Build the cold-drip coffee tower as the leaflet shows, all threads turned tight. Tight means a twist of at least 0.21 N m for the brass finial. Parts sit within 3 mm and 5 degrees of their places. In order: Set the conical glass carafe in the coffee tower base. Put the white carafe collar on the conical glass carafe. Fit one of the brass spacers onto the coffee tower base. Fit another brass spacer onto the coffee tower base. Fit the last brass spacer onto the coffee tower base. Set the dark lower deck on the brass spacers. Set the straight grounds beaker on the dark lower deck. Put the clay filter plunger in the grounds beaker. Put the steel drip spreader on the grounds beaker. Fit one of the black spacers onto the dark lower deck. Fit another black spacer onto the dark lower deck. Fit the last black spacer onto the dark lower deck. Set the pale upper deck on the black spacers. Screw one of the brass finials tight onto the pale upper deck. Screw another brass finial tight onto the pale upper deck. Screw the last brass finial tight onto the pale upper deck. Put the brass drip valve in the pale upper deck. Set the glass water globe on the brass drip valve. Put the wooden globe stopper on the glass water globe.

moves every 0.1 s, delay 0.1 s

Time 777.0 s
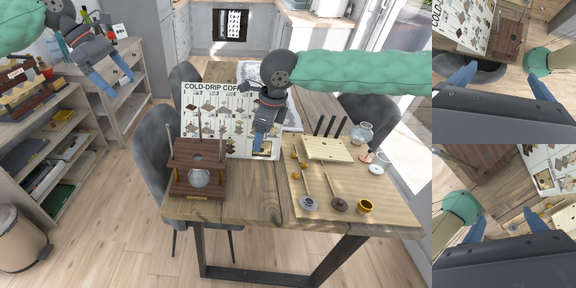C542 R539604370495600508550495587080e664545322 L435571391553585495491500400110e327554299

R556508501502516501500
R556510501502516501500e531511456
R554511502502515501500e526509458
R553513502502514502500e523510458
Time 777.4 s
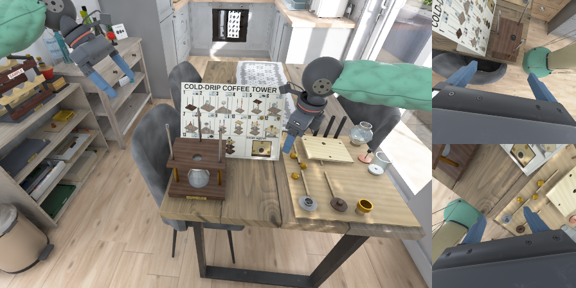C542 R561608371495599512567495574080e675549307 L435572391553585495491500400110e326554300

R553514502502515502500e521510458
R553512502503515501500
R554513503502515501500
R554512504502516501500
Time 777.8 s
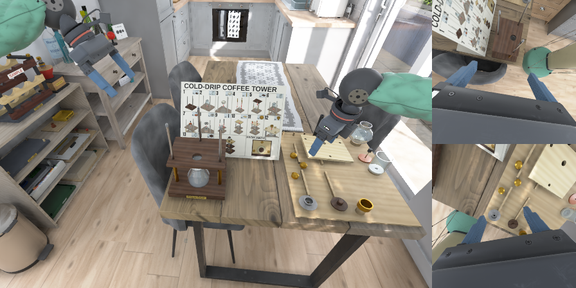C542 R584614373496599516582495557080e686552286 L435571391553585495491499400110e326553300

R555512506502516502500
R553511506503515502500
R554511507502515501500
R554510508502514501500
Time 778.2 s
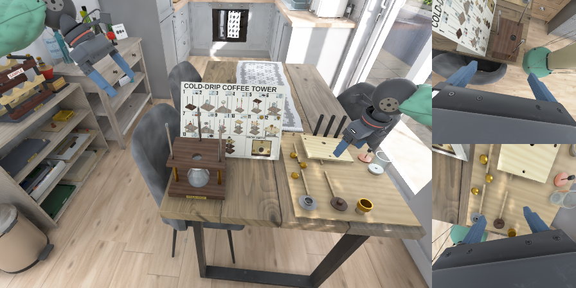C542 R608620376496598520593496536080e691556268 L435571392553585495491500400110e326554300

R553509510502514501500
R552508511502515501500
R552507512503516501500
R552508512503516502500
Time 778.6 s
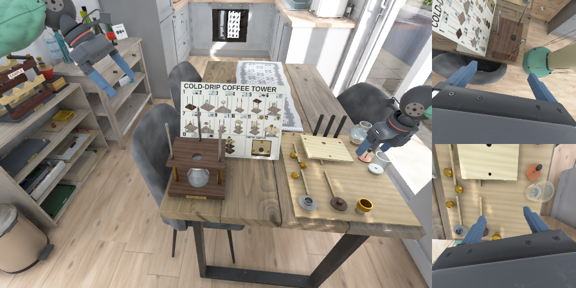C542 R634625381499597523599498512080e694557256 L434571392553585495491499400110e326554300

R547510511502514502500
R539512510502512501500
R526513509
R512511506
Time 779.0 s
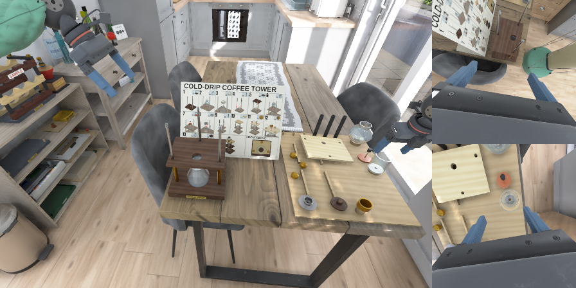C542 R652630386501597525600500493080e694557254 L434571392553585495491500400110e326554300

R503506502
hold
R499498499500501500500
hold
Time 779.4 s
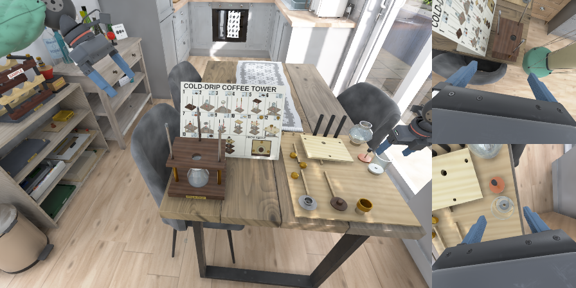C542 R655634388502597526600500492080e694558254 L434571392553585495491499400110e326554300

hold
hold
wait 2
R497497499
hold
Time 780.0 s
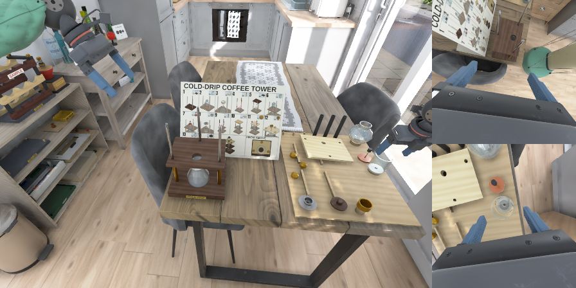C542 R655634388502597526600500491080e694558255 L434571392553585495491499400110e326554300

R498498499
hold
hold
R499500500
R499504501
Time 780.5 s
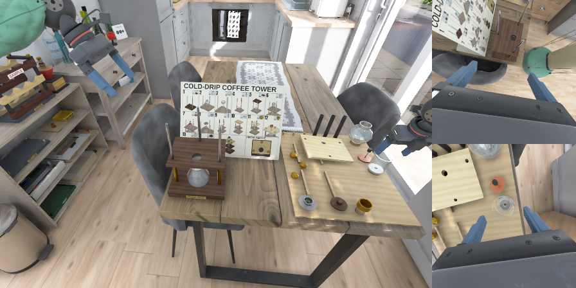C542 R655634388502597526600500491080e694558255 L434571392553585495491499400110e326554300

R499510503
R500515504
R500516504
R499515504
